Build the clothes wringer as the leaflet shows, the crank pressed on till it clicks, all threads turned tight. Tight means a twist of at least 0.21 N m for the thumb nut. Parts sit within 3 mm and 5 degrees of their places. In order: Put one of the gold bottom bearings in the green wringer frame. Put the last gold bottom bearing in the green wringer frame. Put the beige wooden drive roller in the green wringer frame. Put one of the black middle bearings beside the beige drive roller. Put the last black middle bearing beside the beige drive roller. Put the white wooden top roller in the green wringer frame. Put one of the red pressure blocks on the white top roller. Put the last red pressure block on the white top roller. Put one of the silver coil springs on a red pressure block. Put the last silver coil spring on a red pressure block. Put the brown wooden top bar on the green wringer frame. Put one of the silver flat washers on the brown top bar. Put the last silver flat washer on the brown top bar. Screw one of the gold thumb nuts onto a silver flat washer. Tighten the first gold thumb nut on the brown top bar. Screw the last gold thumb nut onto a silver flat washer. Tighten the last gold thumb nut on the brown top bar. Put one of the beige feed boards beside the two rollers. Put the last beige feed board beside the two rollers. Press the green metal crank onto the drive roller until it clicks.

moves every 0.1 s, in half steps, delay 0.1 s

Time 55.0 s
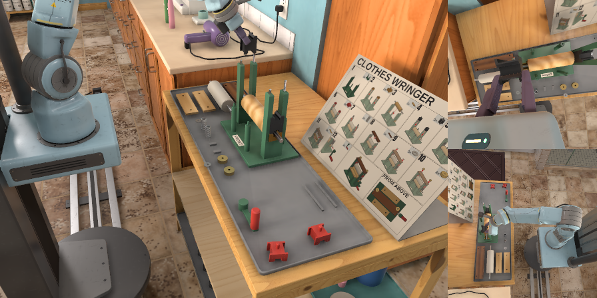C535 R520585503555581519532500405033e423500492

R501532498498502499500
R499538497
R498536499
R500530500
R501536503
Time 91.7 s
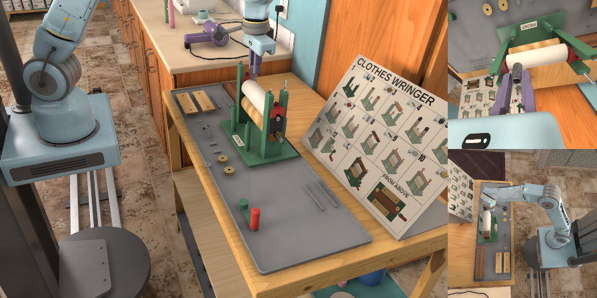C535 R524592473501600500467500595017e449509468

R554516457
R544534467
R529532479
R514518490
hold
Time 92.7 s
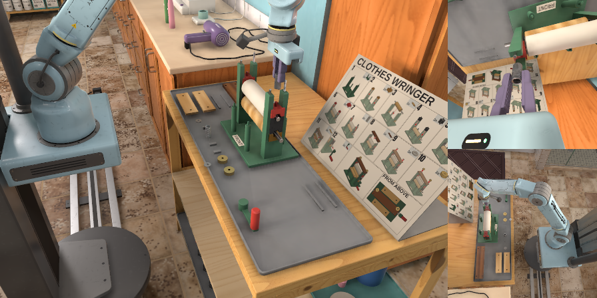C535 R537594463501600500467500595017e459517464

R500530500
R500536500
R500534500
R500526500
R500522500
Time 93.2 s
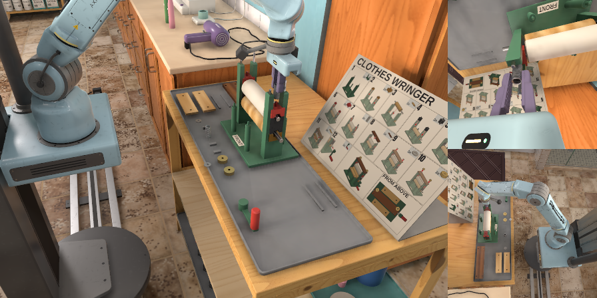C535 R537602463501600500467500595017e461518463

R500520500
R500516500
R500510500
hold
hold
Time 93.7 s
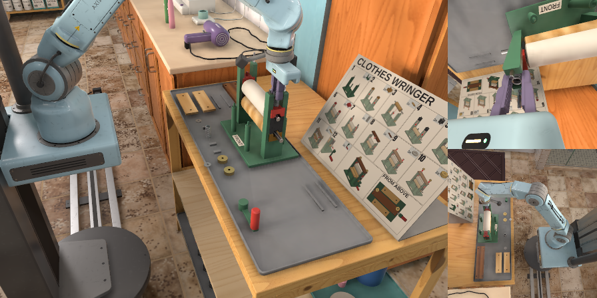C535 R537607463501600500467500595017e463520463

hold
R500500500500500500510
R500500500500500500509
hold
hold
hold
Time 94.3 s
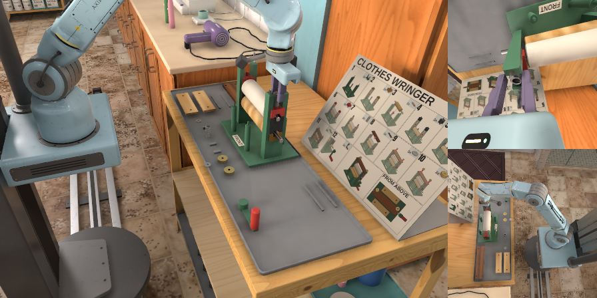C535 R537607463501600500467500595026e463520463

hold
R499500502
hold
R498480503
R498448503
R485436512500500500506
R464448524
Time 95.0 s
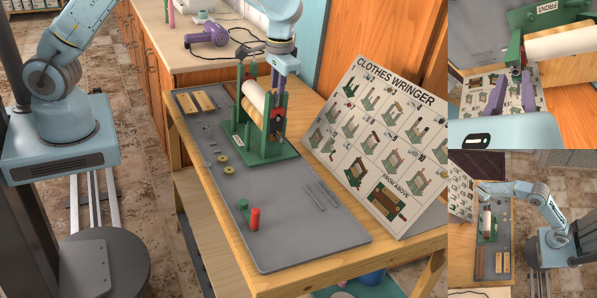C535 R536599463501600500467500595026e461518464

R444474537
R429502544
R428532545
R436556541
R442574536
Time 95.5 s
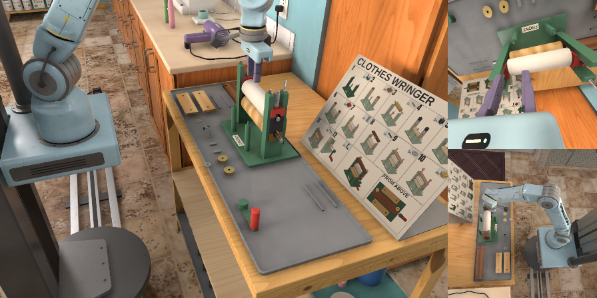C535 R520599474501600500467500595032e449509468

R443580534
R445580535
R446582533
R446582533
R446582533
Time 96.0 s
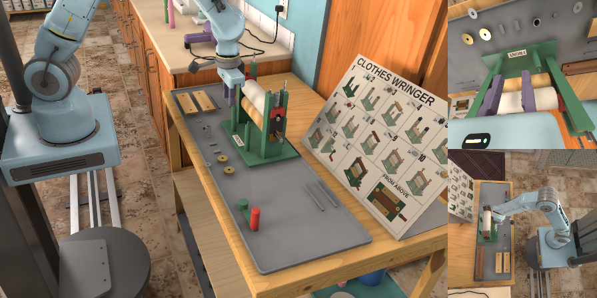C535 R503623484501600500467500595032e451510474

R448578535
R449576533
R458562527
R472542517
R484522509
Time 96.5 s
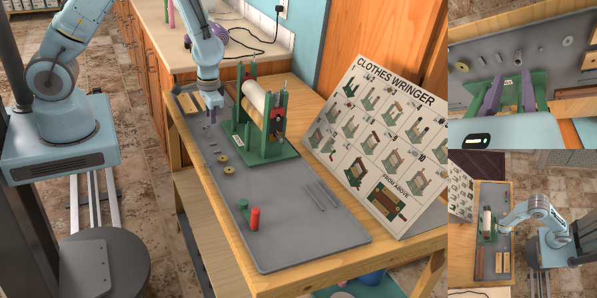C535 R492641492501600500468500595032e457515481

R493508503
hold
R500500500
hold
R500506500
R501520498
